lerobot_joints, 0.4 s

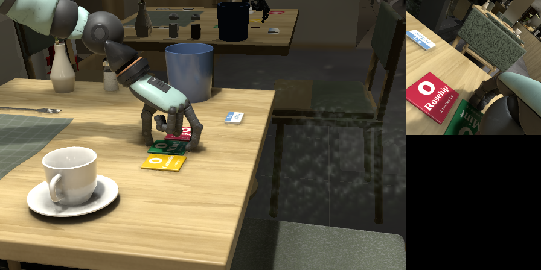R joints -38 5 61 26 -32 18, 406 198 765, 0 0 -100, 100 0 0, 65, tips 15 6 124, 24 87 125, 5 85 125, -11 40 63, -27 38 57. Torso joints 462. Camera 671 -748 1170, -19 91 -37, 98 20 -1
{"j1.pos": -37.6, "j2.pos": 5.1, "j3.pos": 60.6, "j4.pos": 25.7, "j5.pos": -32.3, "j6.pos": 17.5, "grip.pos": 68, "thumb_x.pos": 14.8, "thumb_y.pos": 5.9, "thumb_z.pos": 124.2, "index_x.pos": 24.1, "index_y.pos": 86.7, "index_z.pos": 125.2, "middle_x.pos": 5.0, "middle_y.pos": 85.3, "middle_z.pos": 125.1, "ring_x.pos": -11.4, "ring_y.pos": 40.2, "ring_z.pos": 63.2, "little_x.pos": -27.1, "little_y.pos": 37.9, "little_z.pos": 57.5, "t1.pos": 462.3}

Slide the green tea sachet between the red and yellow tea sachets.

{"j1.pos": -36.9, "j2.pos": 6.2, "j3.pos": 59.0, "j4.pos": 25.0, "j5.pos": -31.7, "j6.pos": 17.5, "grip.pos": 65, "thumb_x.pos": 14.8, "thumb_y.pos": 9.1, "thumb_z.pos": 124.3, "index_x.pos": 24.1, "index_y.pos": 87.3, "index_z.pos": 125.2, "middle_x.pos": 5.0, "middle_y.pos": 85.4, "middle_z.pos": 125.5, "ring_x.pos": -11.3, "ring_y.pos": 40.2, "ring_z.pos": 63.8, "little_x.pos": -27.1, "little_y.pos": 37.9, "little_z.pos": 57.4, "t1.pos": 462.2}
